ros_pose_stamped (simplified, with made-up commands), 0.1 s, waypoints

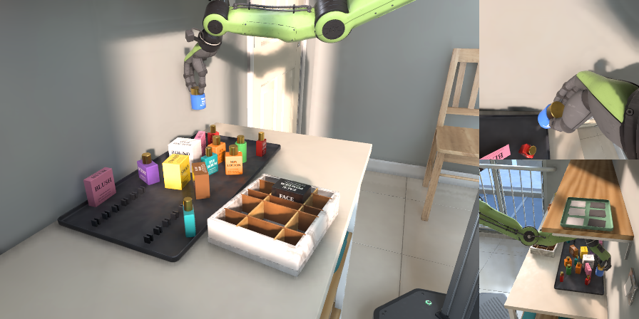R 531 -659 955, -1 -1 -100, 16 -99 1, 31, tips 15 23 124, 24 69 126, 7 69 125, -10 43 56. Base. Camera 879 321 1189, -40 -82 -41, -89 45 -1
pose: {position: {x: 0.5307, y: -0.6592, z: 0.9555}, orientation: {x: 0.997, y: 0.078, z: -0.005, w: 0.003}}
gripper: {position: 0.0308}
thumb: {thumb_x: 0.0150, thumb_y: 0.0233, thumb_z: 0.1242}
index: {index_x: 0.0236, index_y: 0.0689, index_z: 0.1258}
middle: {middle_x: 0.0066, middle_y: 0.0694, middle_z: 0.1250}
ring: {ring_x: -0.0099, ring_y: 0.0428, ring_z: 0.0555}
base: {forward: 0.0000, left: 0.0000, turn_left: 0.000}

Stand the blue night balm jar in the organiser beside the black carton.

pose: {position: {x: 0.5320, y: -0.6593, z: 0.9548}, orientation: {x: 0.997, y: 0.079, z: -0.004, w: 0.003}}
gripper: {position: 0.0162}
thumb: {thumb_x: 0.0159, thumb_y: 0.0346, thumb_z: 0.1217}
index: {index_x: 0.0227, index_y: 0.0624, index_z: 0.1245}
middle: {middle_x: 0.0065, middle_y: 0.0658, middle_z: 0.1239}
ring: {ring_x: -0.0099, ring_y: 0.0424, ring_z: 0.0558}
base: {forward: -0.0501, left: -0.0010, turn_left: 0.034}
